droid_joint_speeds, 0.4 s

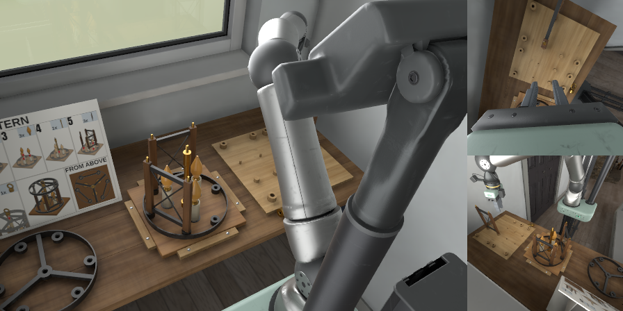R joints 1 43 -45 77 29 70 17, 575 -288 1032, 1 -6 -100, -89 -45 1, 30. Torso joints 520. Camera -203 416 1719, 60 -44 -67, -51 -85 10

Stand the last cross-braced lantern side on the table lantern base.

[0.54, 0.49, -0.02, -0.90, 0.20, 0.37, 0.66, 0.73, 0.000]
